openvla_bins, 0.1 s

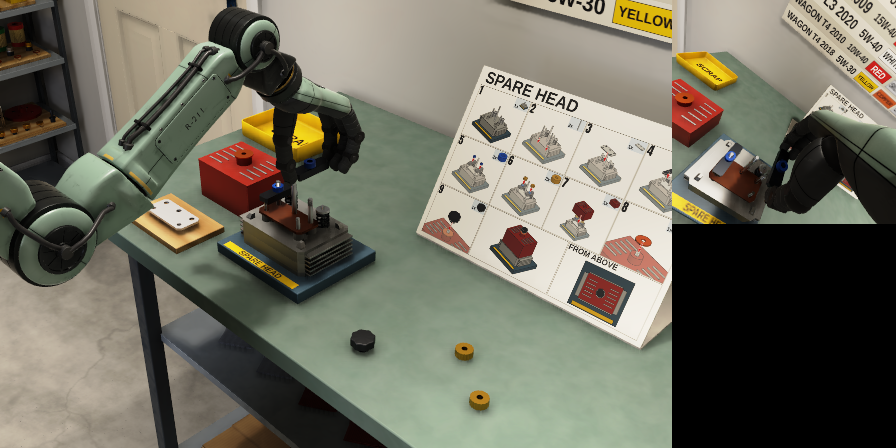R -37 -89 1268, 1 85 53, 72 -37 58, 60, tips 20 16 149, 27 97 150, 5 93 150, -16 89 145. Base. Camera 785, 0 -85 -53

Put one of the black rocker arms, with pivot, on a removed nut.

134 129 121 128 128 128 96 128 128 128 128 128 128 128 128 128 128 128 128 128 128 128
